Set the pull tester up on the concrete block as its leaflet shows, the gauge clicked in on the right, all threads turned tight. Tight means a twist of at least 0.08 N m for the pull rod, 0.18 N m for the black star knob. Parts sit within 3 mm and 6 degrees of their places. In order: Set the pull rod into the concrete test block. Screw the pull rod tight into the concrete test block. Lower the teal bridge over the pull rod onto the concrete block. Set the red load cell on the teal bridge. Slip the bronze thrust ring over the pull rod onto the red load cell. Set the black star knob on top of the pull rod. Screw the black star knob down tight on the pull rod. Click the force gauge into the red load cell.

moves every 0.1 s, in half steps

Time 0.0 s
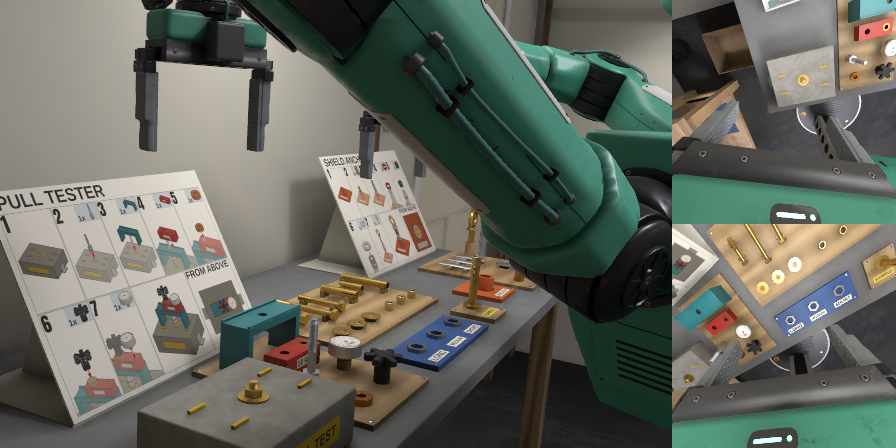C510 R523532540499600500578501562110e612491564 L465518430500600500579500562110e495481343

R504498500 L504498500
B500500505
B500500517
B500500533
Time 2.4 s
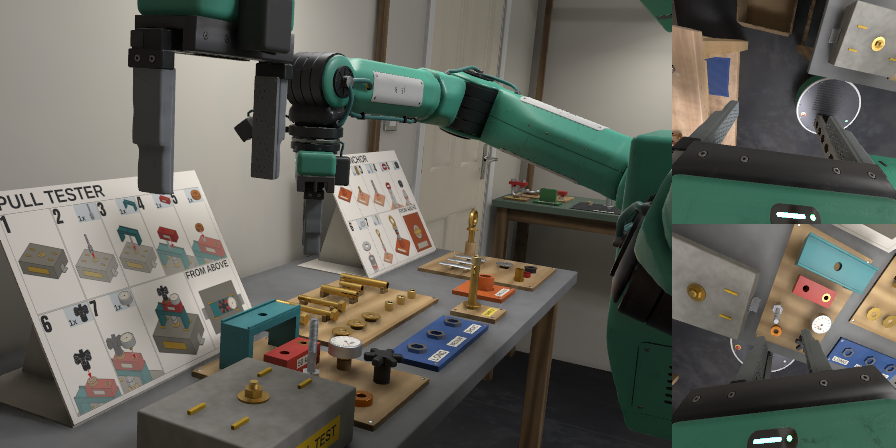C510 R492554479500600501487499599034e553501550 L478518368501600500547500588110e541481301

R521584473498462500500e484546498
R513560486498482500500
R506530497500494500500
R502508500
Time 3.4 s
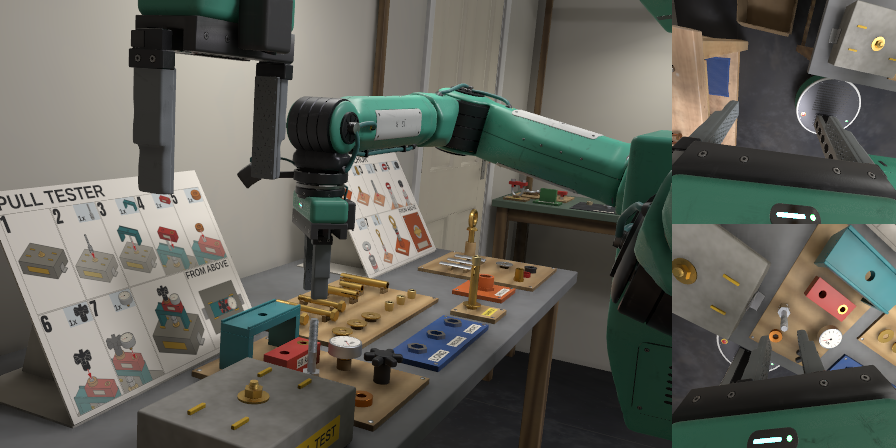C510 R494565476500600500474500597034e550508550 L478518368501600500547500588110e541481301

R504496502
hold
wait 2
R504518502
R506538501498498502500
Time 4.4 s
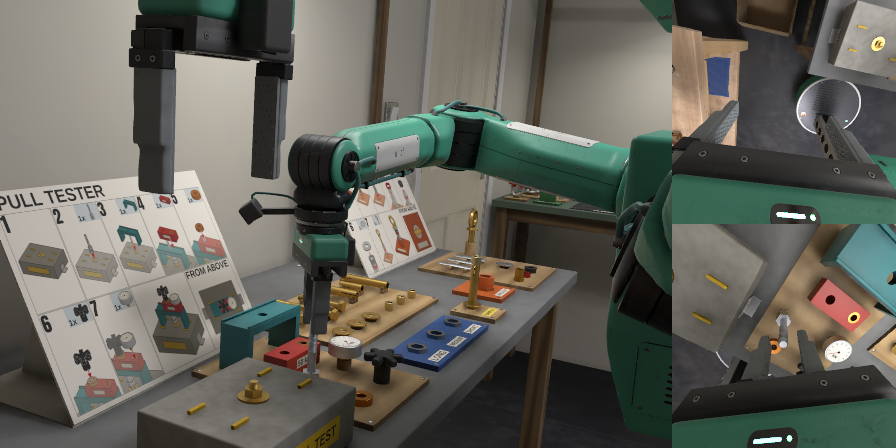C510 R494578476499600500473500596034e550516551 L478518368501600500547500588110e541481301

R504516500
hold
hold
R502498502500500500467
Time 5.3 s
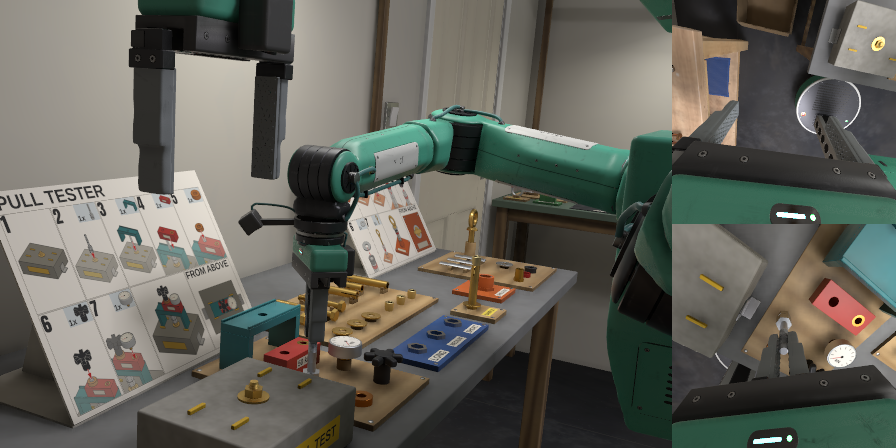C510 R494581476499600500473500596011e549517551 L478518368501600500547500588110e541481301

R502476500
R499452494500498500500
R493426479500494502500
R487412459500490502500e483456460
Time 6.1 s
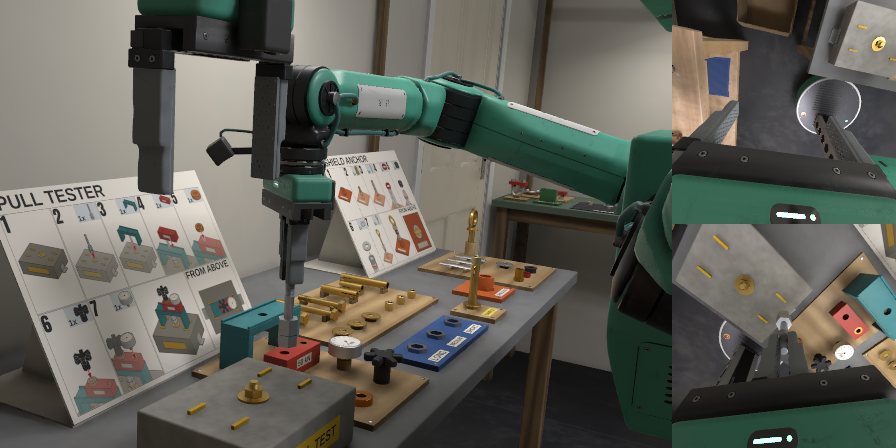C510 R486555454500600500458500591011e542505533 L478518368501600500547500588110e541481301

R466474399500478502500
R469488409498478502500
R479508438498484502500
R488522465
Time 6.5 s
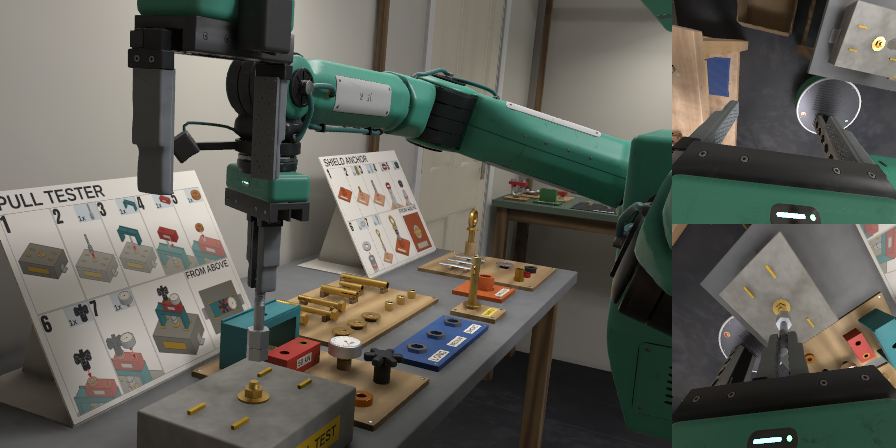C510 R479555438499600500446500584011e535505514 L478518368501600500547500588110e541480301

R497518488500498500500
hold
hold
hold
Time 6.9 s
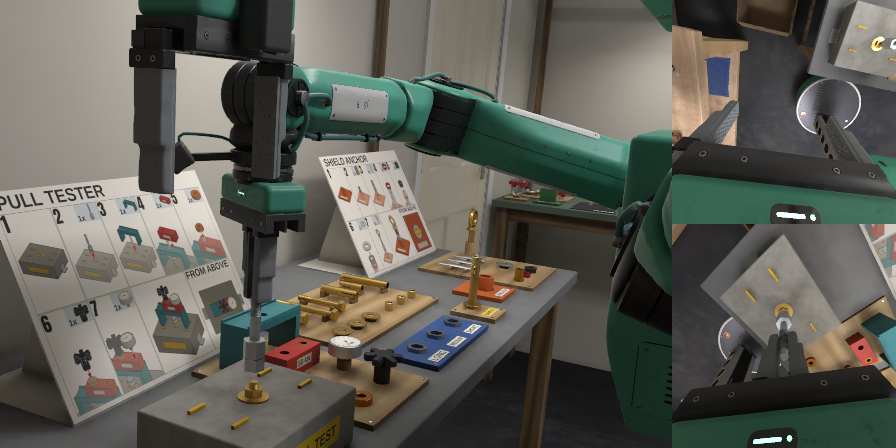C510 R479557437499600500446500584011e535506512 L479518368501600500547500588110e541480301

hold
hold
R504508502
R506516501
R506520501
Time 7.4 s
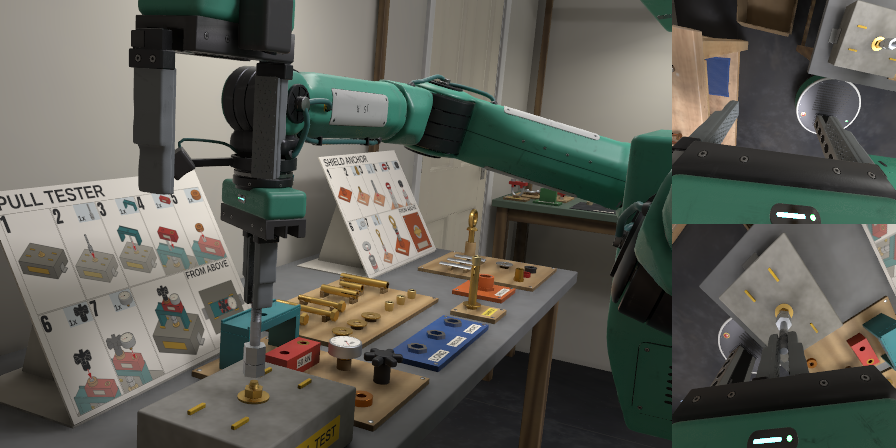C510 R479559437499600500446500584011e534507512 L478518368501600500547500588110e541480301

R504516502
hold
R502504502500508500500
R502504500500548500500
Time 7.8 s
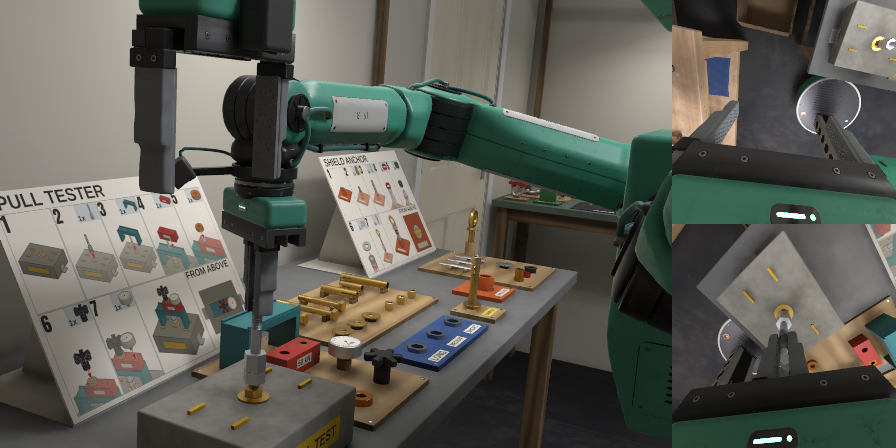C510 R479560437499600500448500585011e534508513 L479517368501600500547500588110e541480301

R502504500500590502500
R502504500500612502500
R502504500500618500500e503482492
R502504502500620500500
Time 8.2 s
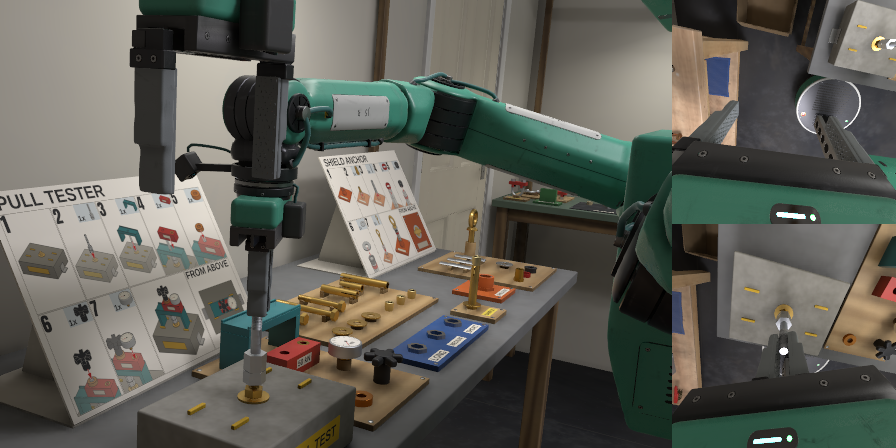C510 R479560437499600500519500598011e535505512 L479518368501600500547500588110e541481301

R502504502500620502500
R502504502500618500500
R502504502500620500500
R502502502500618500500
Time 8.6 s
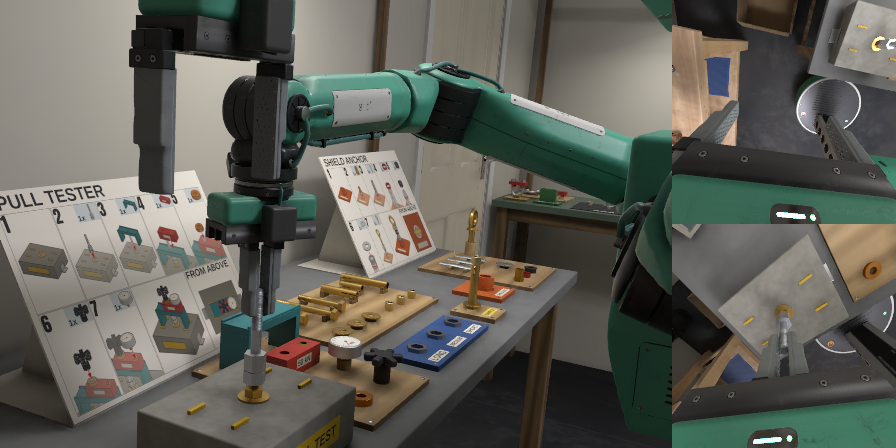C510 R479561436499600499587501550011e536501511 L479518368501600500547500588110e541480301

R502502502500620500500e504476485
R502502504500620500500
R502502504502620500500
R502502504502620500500
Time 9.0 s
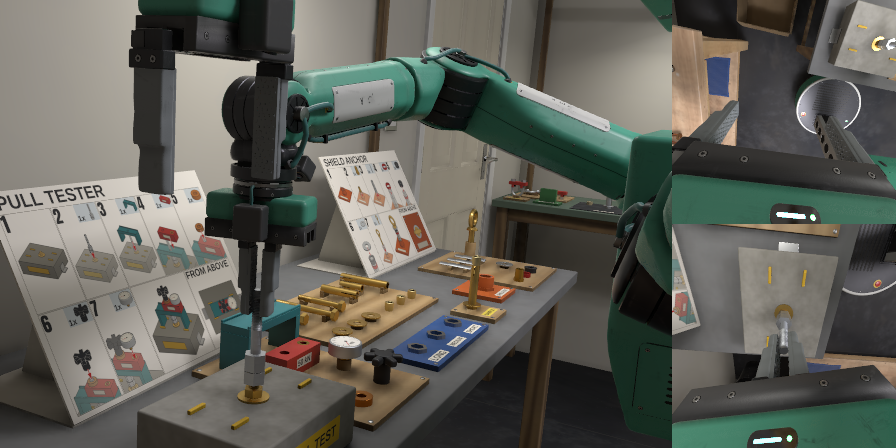C510 R479561436499600499594501466011e537496510 L479518368501600500547500588110e541480301

R502502504500618500500
R502502504502618500500e508474481
R502502504502620500500
R504502504500620500500
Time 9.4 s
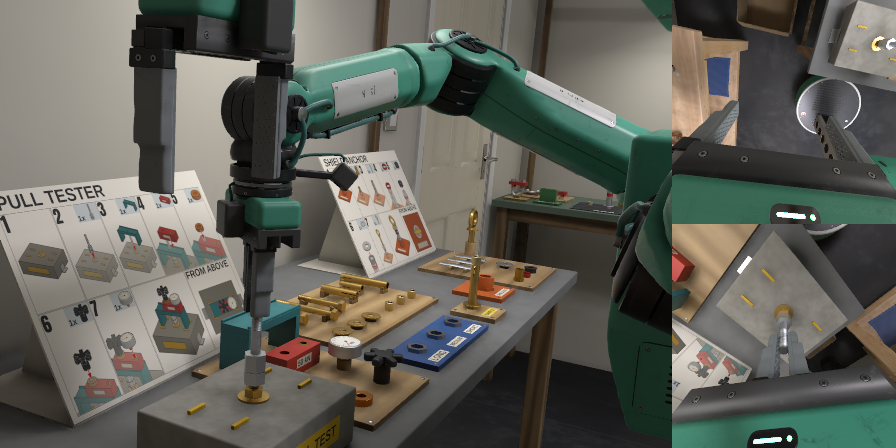C510 R479561437499600499535500406011e539490507 L479517368501600500547500588110e541480301

R504502504500618500500e511470477
R504502504500620500500
R504502504502618500500
R504502504502618500500
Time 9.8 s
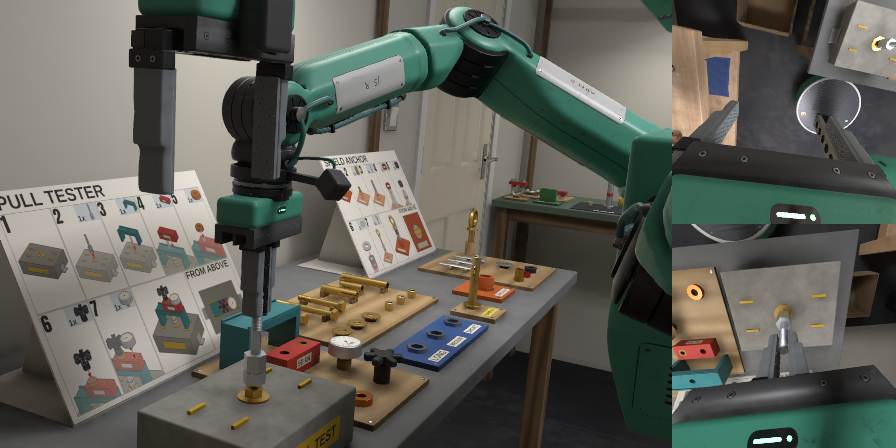C510 R479561437499600500451499413011e542483503 L479518368501600500547500588110e541480301

R504502504500618500500
R504502504500620500500e506486481
R504502504500618500500e499500492
R504502504500618500500e499500492
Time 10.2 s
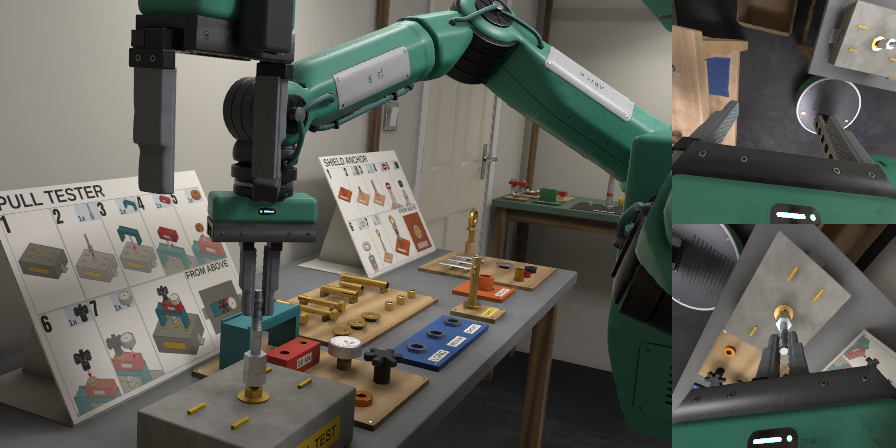C510 R479561437499600500402499480011e544479500 L479518368501600500547500588110e541480301

R504502504500612500500
R502500504500570500500
hold
hold
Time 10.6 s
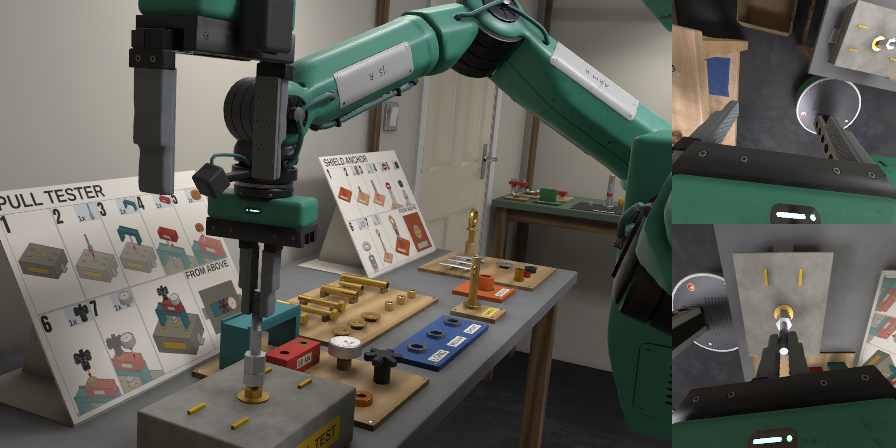C510 R479561437499600500405499532011e545477497 L479518368501600500547500588110e541480301

hold
R502502504500500500510
hold
hold
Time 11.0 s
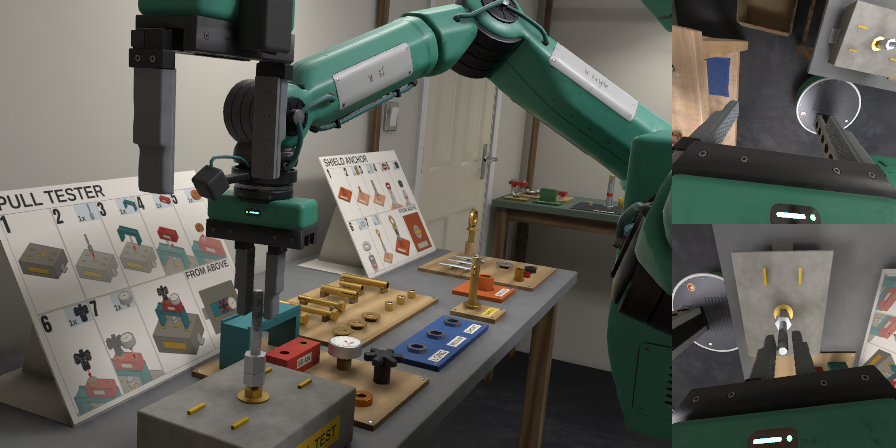C510 R479561437499600500405499533021e545477498 L478518368501600500547500588110e541480301

hold
R504496498500474500500
R504496498500426500500
R502498500500392500500
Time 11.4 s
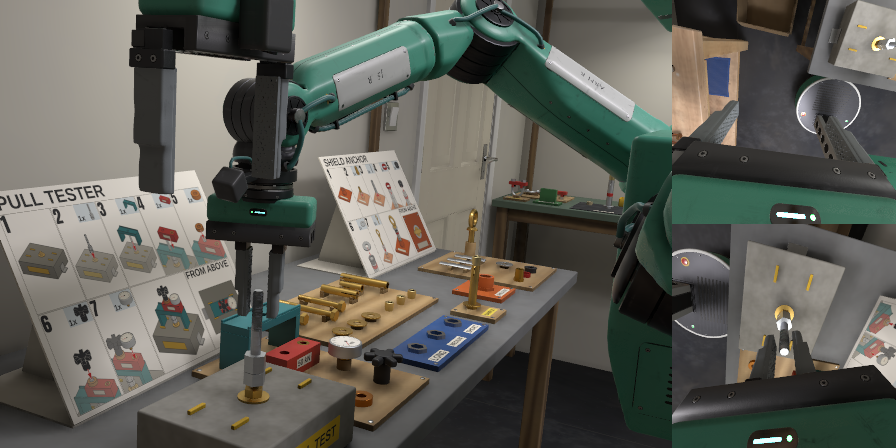C510 R479561437499600500400499498021e544479499 L479518368501600500547500588110e541480301

R502498502500382500500
R502496502500382502500
R504496500500380502500
R504498498500380500500
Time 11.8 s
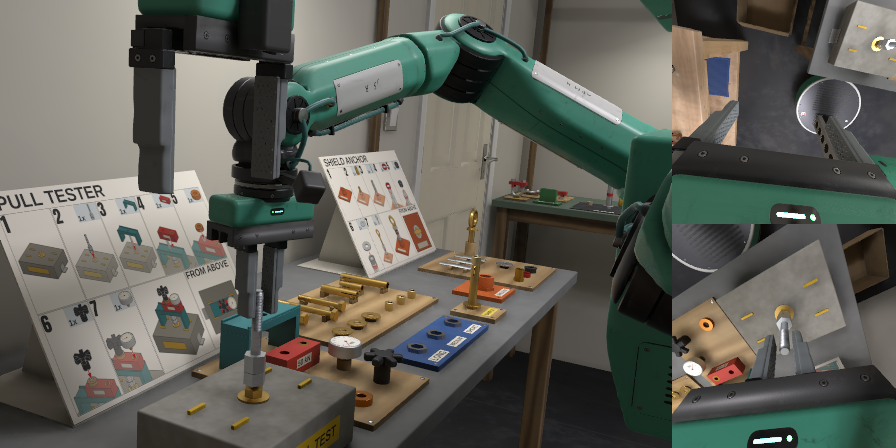C510 R479561437499600500437499422021e541486505 L479517368501600500547500588110e541480301

R504498500500380500500
R502498500500380500500
R502498502500380500500
R502498502500382500500e491526507
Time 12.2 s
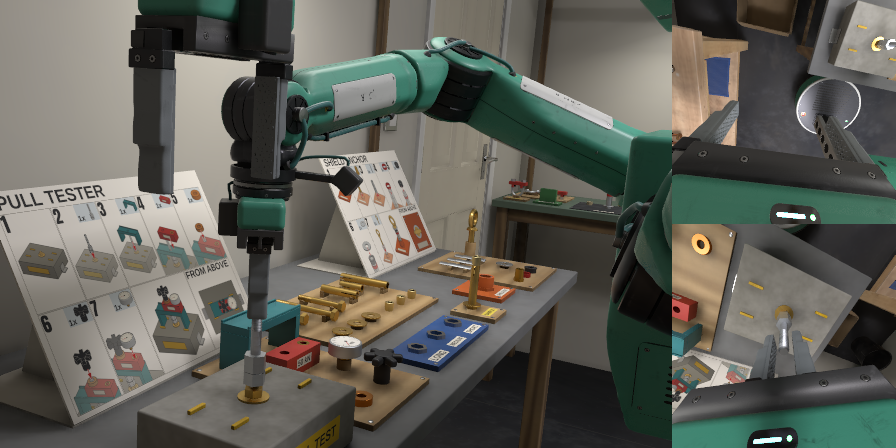C510 R479561437499600500519500402021e538493509 L478518368501600500547500588110e541481301

R504498502500382500500
R504498500500380500500
R502500500500378500500
R502498502500378500500
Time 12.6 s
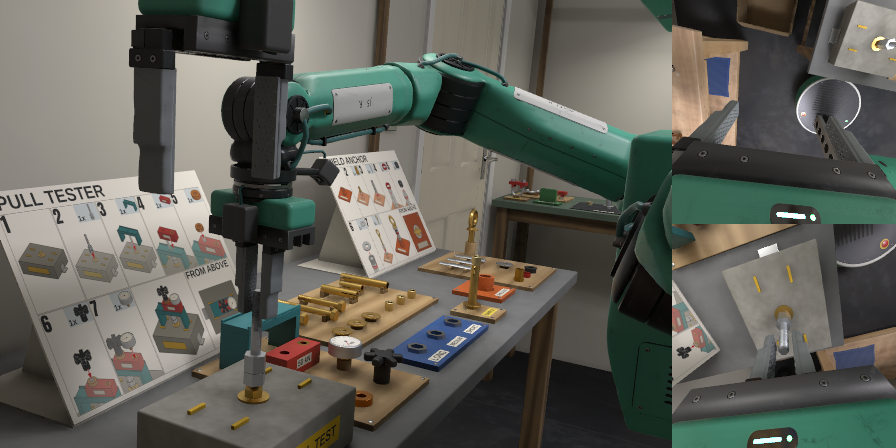C510 R479561437499600500588501452021e537498510 L478518368501600500547500588110e541481301

R504498502500380500500
R504498502500380500500
R504498500500380500500
R502498500500380500500e496518500
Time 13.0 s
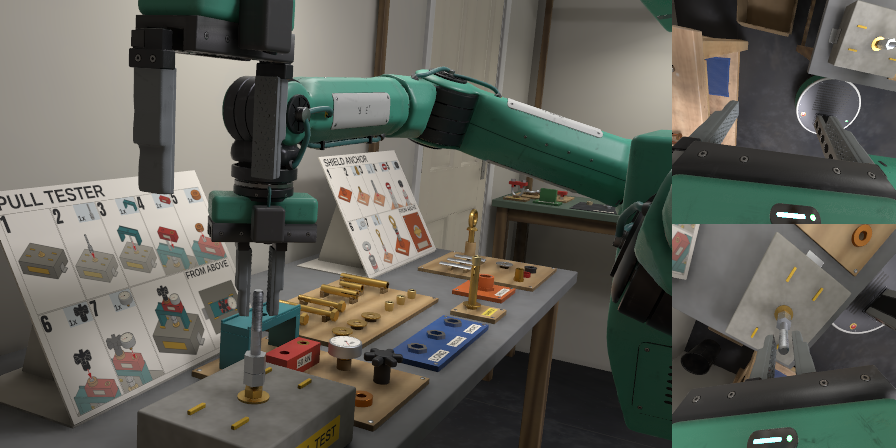C510 R479561437499600500593501537021e535504512 L478518368501600500547500588110e541480301

R502498502500380500500
R502498502500380500500
R504498502500380500500
R504498502500406500500
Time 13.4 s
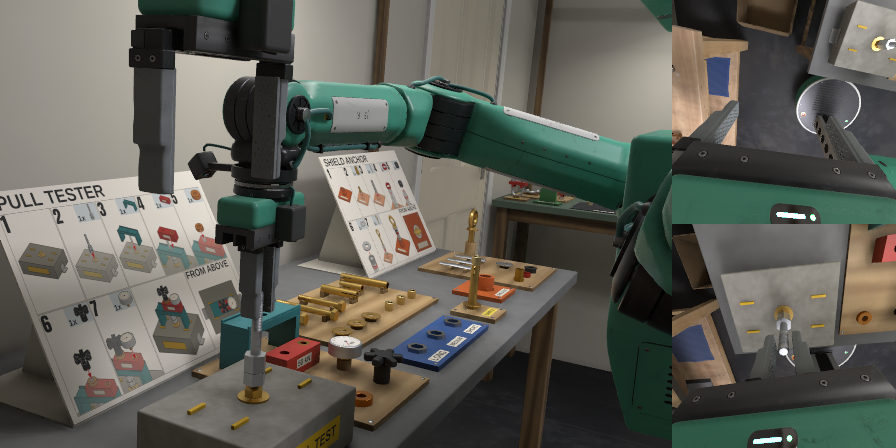C510 R479561437499600500532501595021e534507513 L478518368501600500547500588110e541480301

R502498500500454500500
hold
hold
R504498502
R504498502500500500479
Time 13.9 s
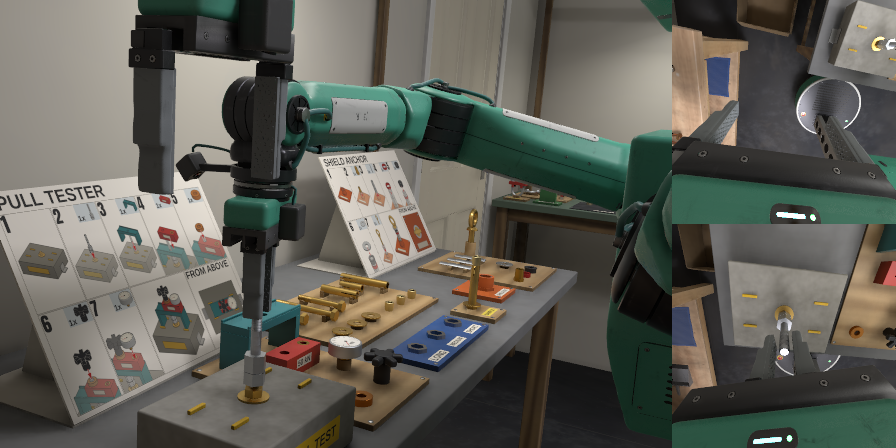C510 R479561437499600500522500598021e534508513 L478518368501600500547500588110e541481301

hold
hold
hold
R502498502500526500500
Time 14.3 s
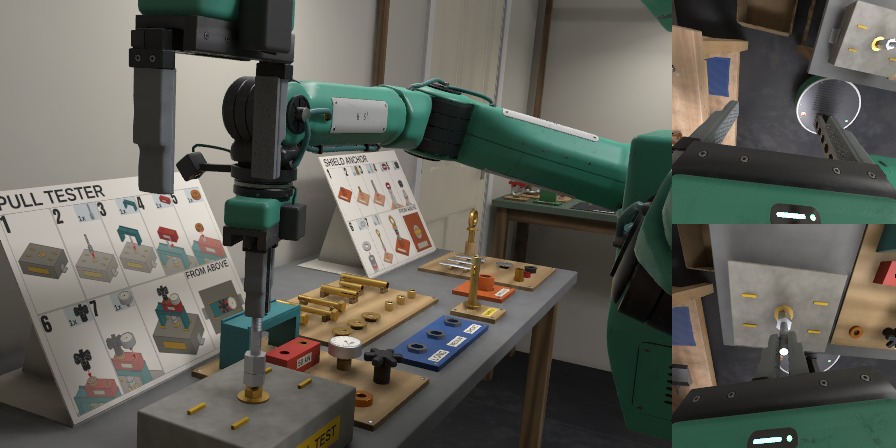C510 R479561437499600500521500598011e534508513 L478518368501600500547500588110e541480301

R502498502500570500500
R502498502500602502500
R502498502500612500500e505480495
R502498502500614500500
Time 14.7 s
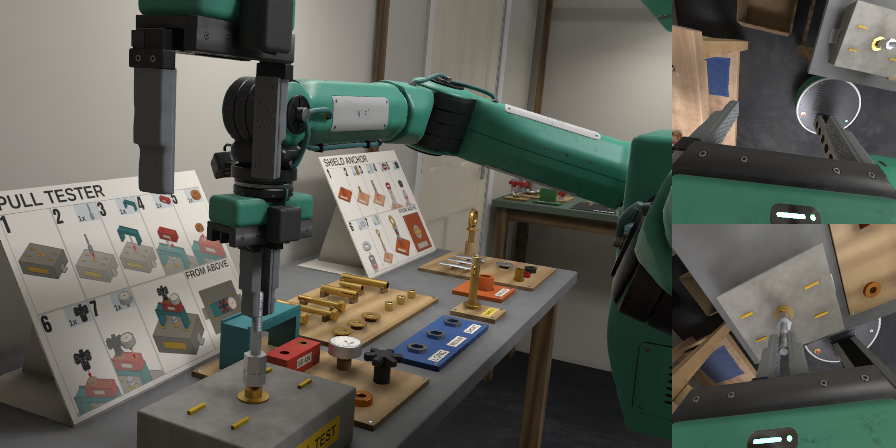C510 R479561437499600500575501566011e535505512 L478518368501600500547500588110e541481301

R502498502500614500500
R504498502502614500500
R504498502502616500500
R504498502502614500500
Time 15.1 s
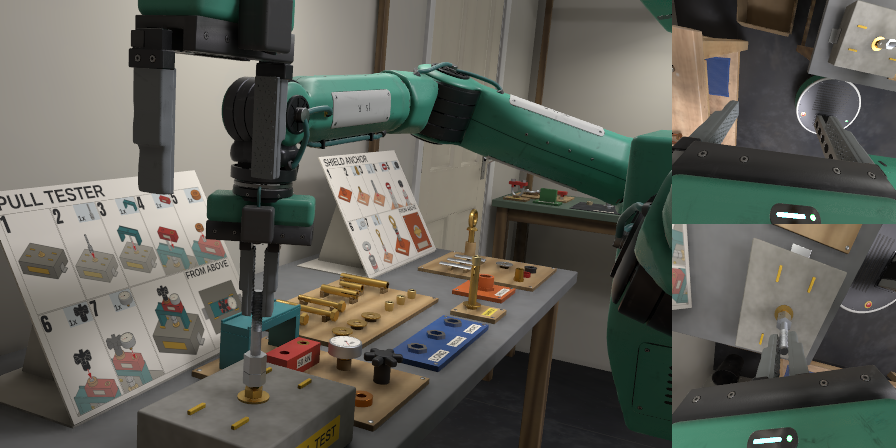C510 R479561437499600500599501488011e536501512 L478518368501600500547500588110e541480301

R504498502502614500500
R504498502502616500500
R504498502500614500500e506474485
R504498502500612500500
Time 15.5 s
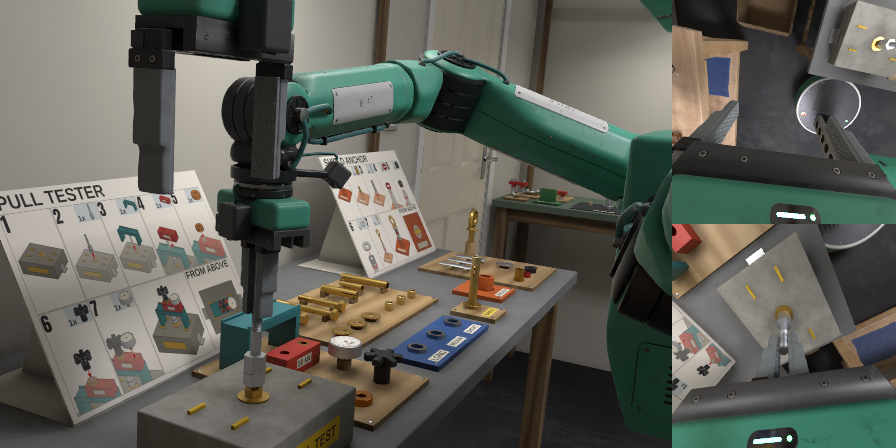C510 R479561437499600500557500418011e537496510 L478518368501600500547500588110e541481301

R504498502500614500500
R504498502500614500500
R504498502500616500500
R504498502500614498500
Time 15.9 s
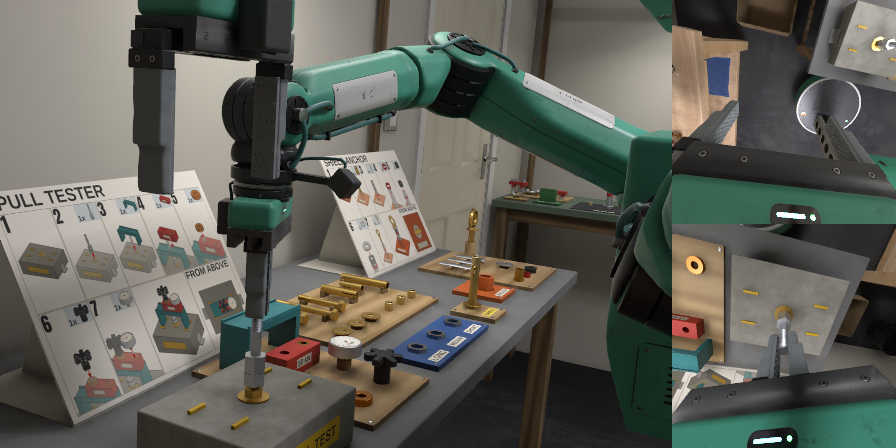C510 R479561437499600499478499402011e539491508 L478518368501600500547500588110e541481301

R504498502500614498500
R504498502500614500500
R504498502500616500500
R504498502502614500500e512468468
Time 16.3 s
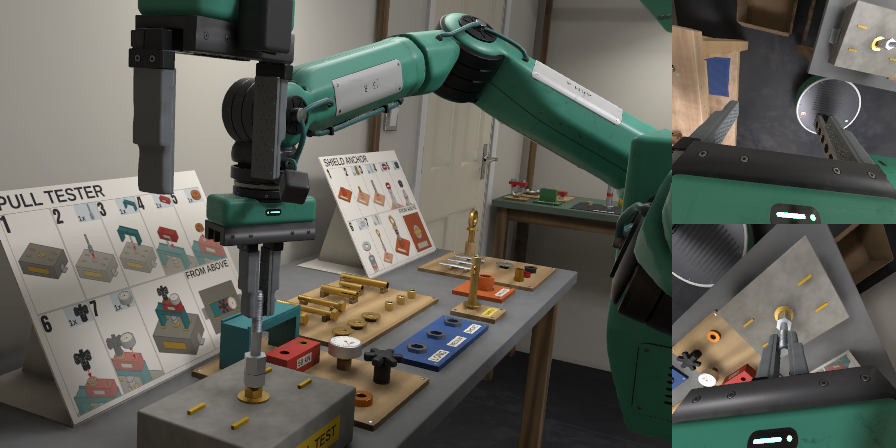C510 R479561437499600499413499451011e541485504 L478518368501600500547500588110e541481301

R504498502502614500500
R502498502502616500500
R502498502502614500500
R502498502500590500500
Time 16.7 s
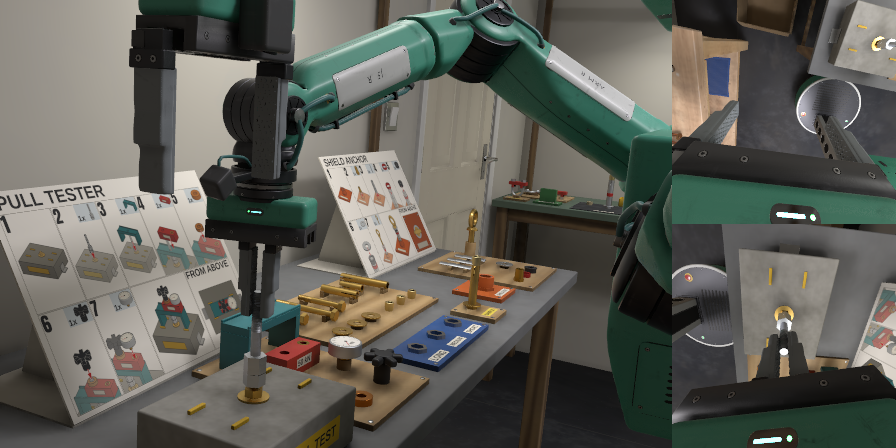C510 R479561436499600499405499532011e545478498 L479518368501600500547500588110e541480301

R502498502500544500500
hold
hold
hold
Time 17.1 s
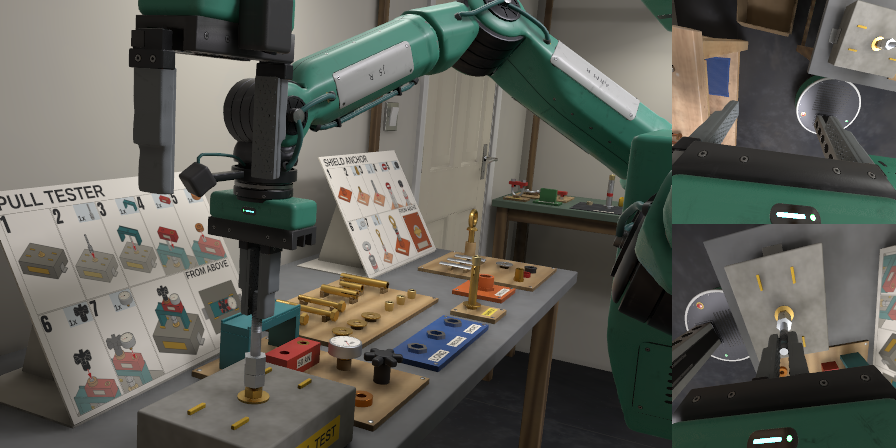C510 R479561436499600499413499550011e546476497 L479518368501600500547500588110e541480301

R502498502500500500510
hold
hold
R504498502
R504498502500474500500
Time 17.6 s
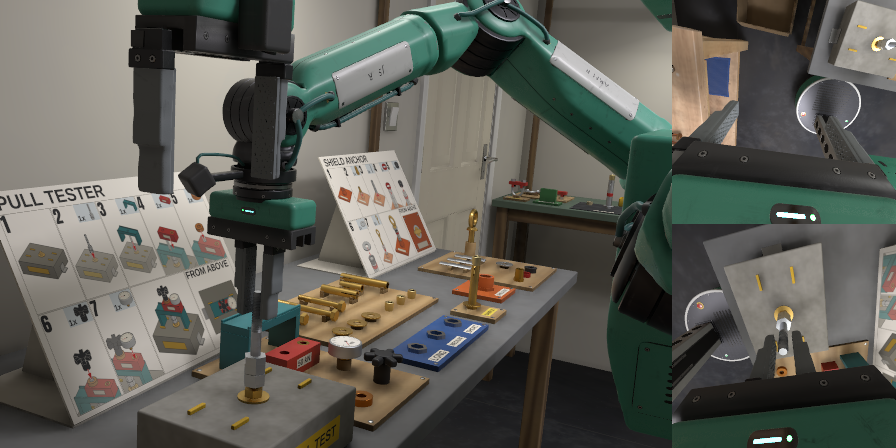C510 R479561437499600499413500550021e546476497 L478518368501600500547500588110e541480301

R504498500500430500500
R504498500500398500500
R502498502500388500500
R502498502500386500500
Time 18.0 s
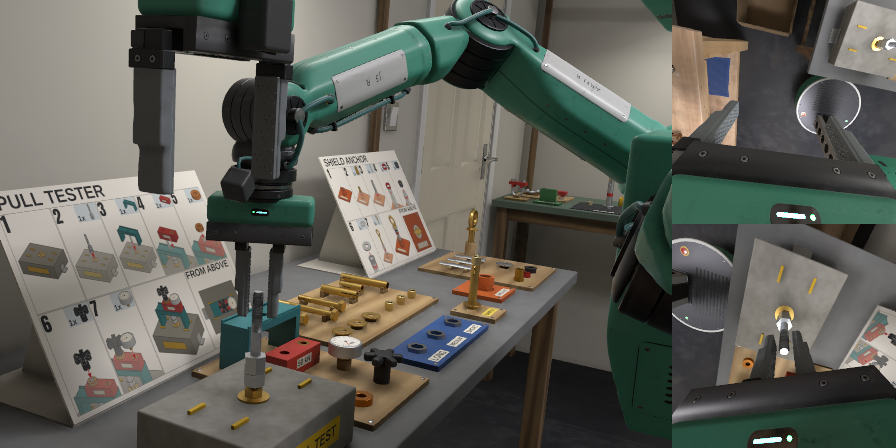C510 R479561437500600499401499489021e543481501 L478518368501600500547500588110e541480301

R504500500500384502500
R504500500500386502500
R504498502500386500500
R502498502500386500500
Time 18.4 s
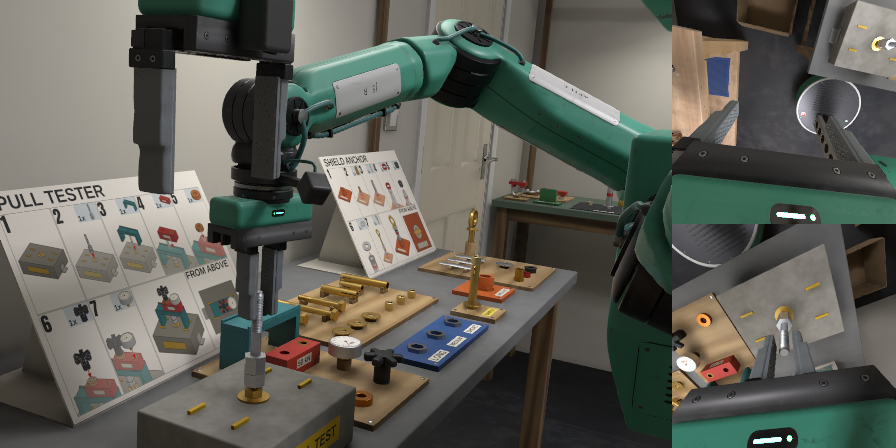C510 R479561437499600500442500418021e540488506 L479518368501600500547500588110e541480301

R502498500500386500500e489528507
R504498500500386500500
R504498500500386500500
R504498500498388500500
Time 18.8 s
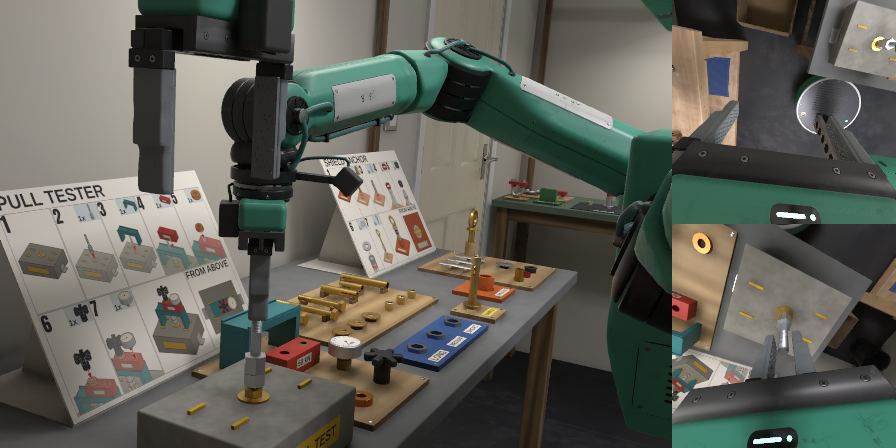C510 R479561436500600500521500402021e538494509 L479518368501600500547500588110e541480301

R502498502498384500500
R502498502500386500500
R502498502500386500500
R504498500500386500500e494522501
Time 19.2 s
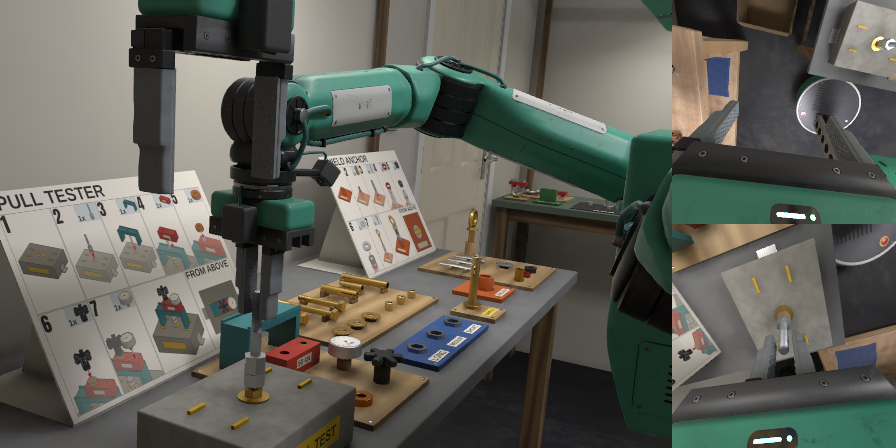C510 R479561437500600500586500450021e536500511 L478518368501600500547500588110e541480301

R502498502500384500500
R504498502498384500500
R502498502498388500500
R502498500500386500500
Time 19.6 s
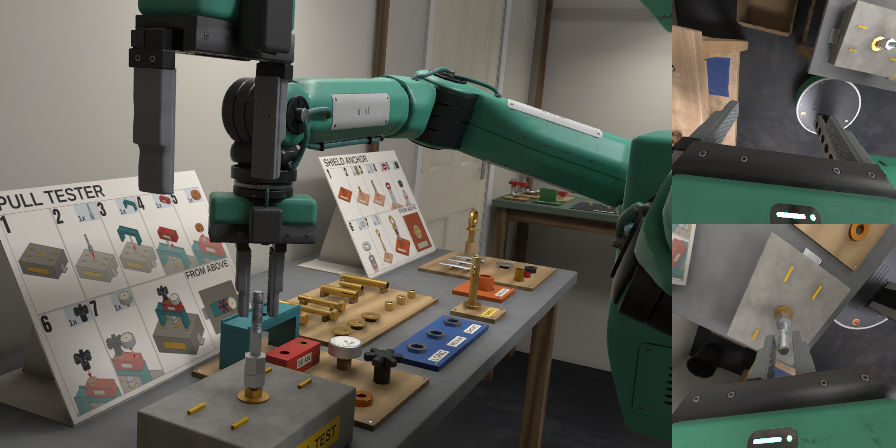C510 R479561437499600499595501531021e535504512 L478518368501600500547500588110e541481301

R502500500500386502500
R504498500500386500500e496514496
R504498502500386500500
R504498502500410500500
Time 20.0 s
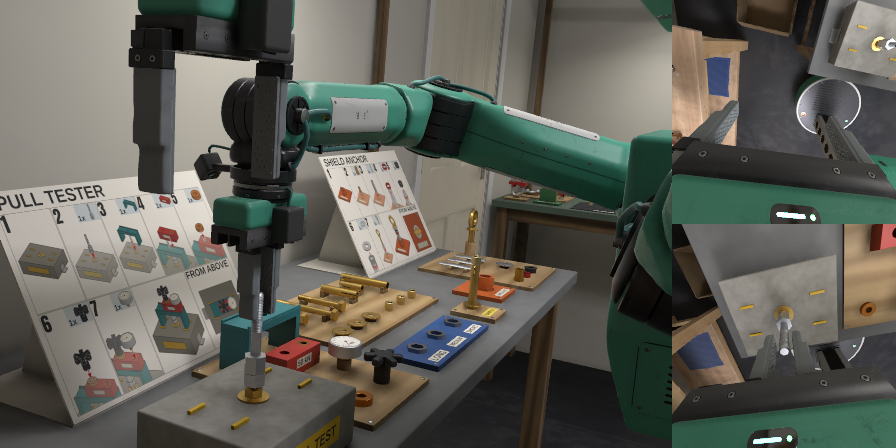C510 R479561437499600500541501591021e534508513 L478518368501600500547500588110e541480301

R504498502500456500500
R502498502500488500500
hold
hold
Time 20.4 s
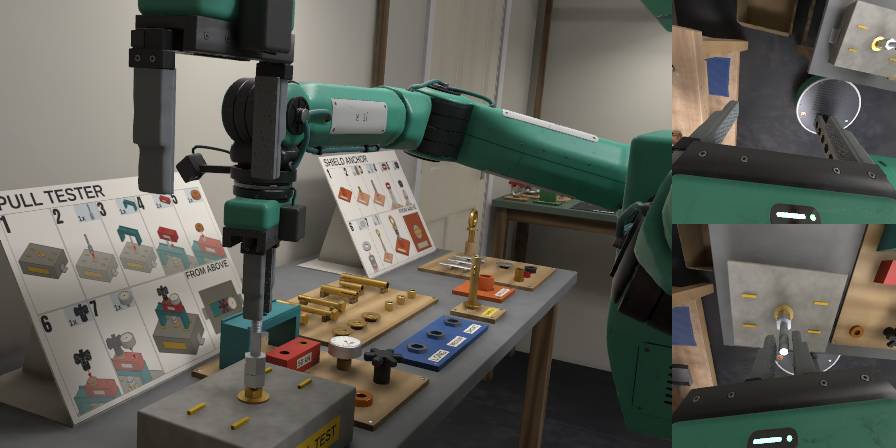C510 R479561437499600500522500598021e534509513 L478518368501600500547500588110e541481301

R502498500500500500479
hold
R504498502
hold
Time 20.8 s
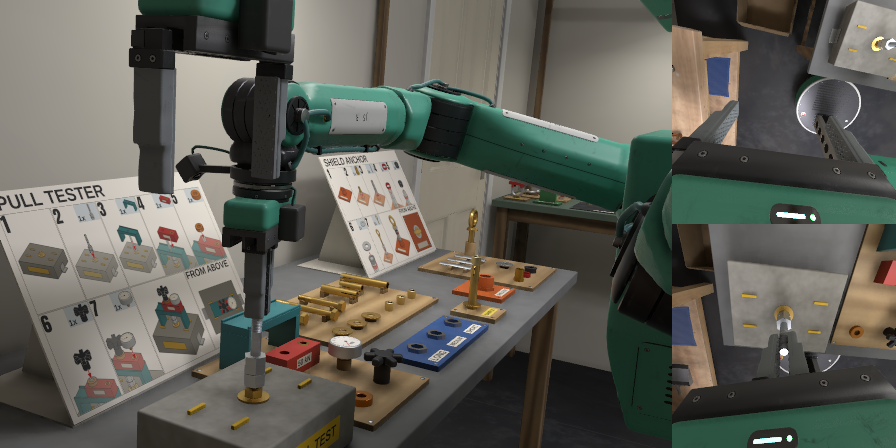C510 R479561437499600500522500598011e534509513 L478518368501600500547500588110e541481301

R504498502500526500500
R504498502500570500500
R504498500500602500500
R504498500500614500500
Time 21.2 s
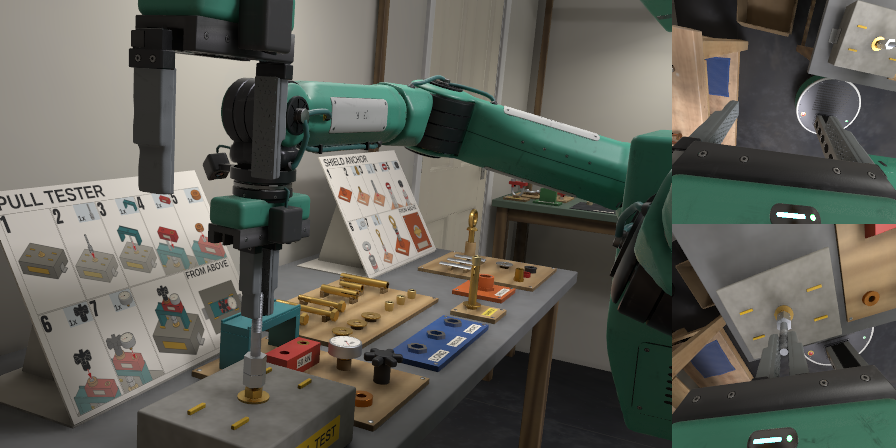C510 R479561437499600500569501573011e534507513 L479518368501600500547500588110e541481301

R504498500500614500500
R504498500500614500500
R504498500500614500500e503478488
R504498500500614500500
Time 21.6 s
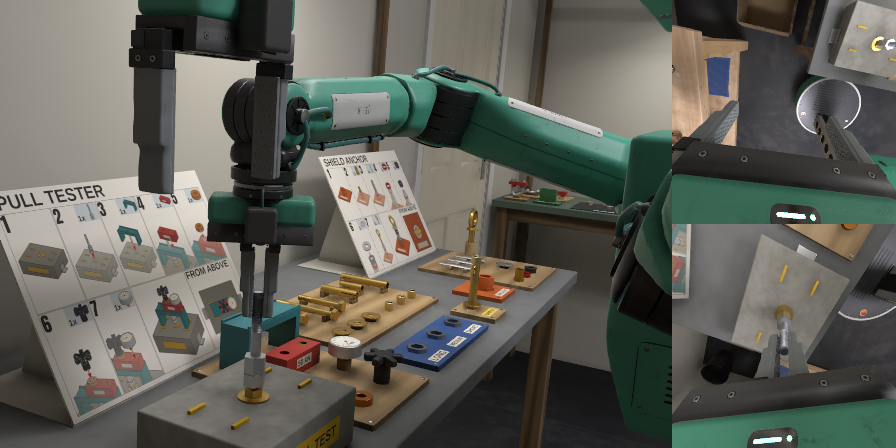C510 R479561437499600499600501498011e535503512 L478518368501600500547500588110e541481301

R504498500502614500500
R504498500502614500500
R504498500500616500500
R504498500500616500500
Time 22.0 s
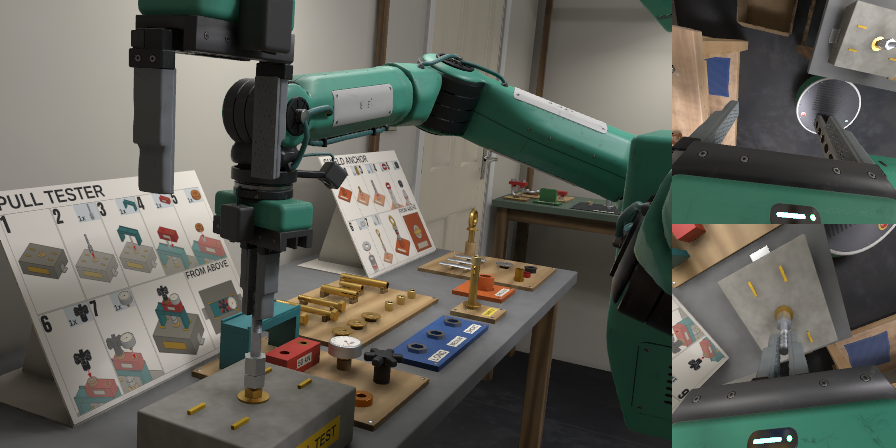C510 R479561437499600500565500424011e537498511 L478518368501600500547500588110e541481301

R504500500500614500500
R504500502500614500500e506474483
R504500502500614500500
R504500502500614500500
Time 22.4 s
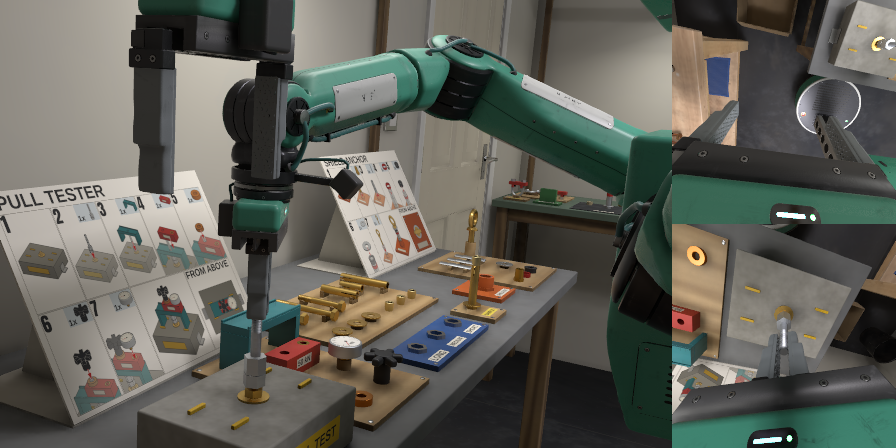C510 R479561437499600500487499401011e538492508 L479518368501600500547500588110e541481301

R504500502500614500500
R504500502500614500500
R504500502500614500500
R504500502500614498500
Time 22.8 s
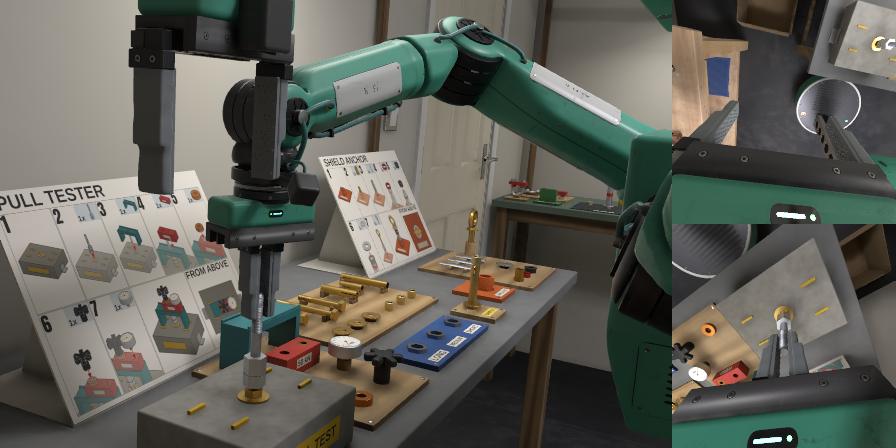C510 R479561436499600500418499443011e541487505 L478518368501600500547500588110e541481301

R504500502500614498500
R504498502500614500500
R504498502502616500500
R504498502502616500500e516470462
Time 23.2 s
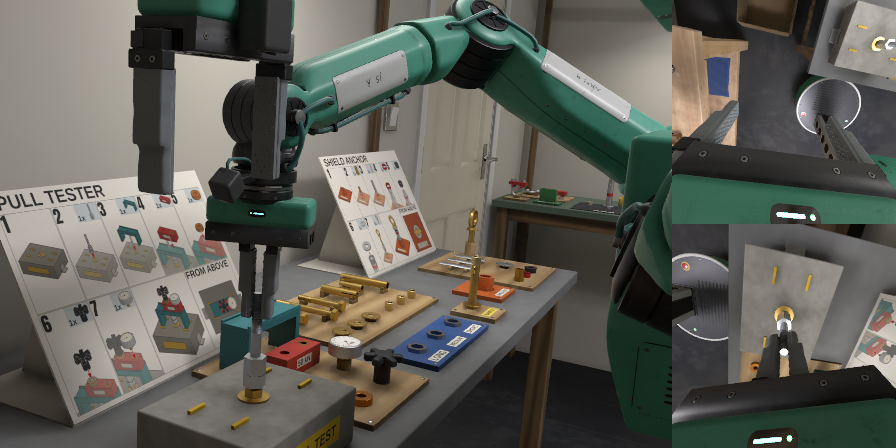C510 R479561436499600499403499522011e543480501 L478518368501600500547500588110e541480301

R504498502500590500500
R504498502500544500500
hold
hold
R504498502500500500500
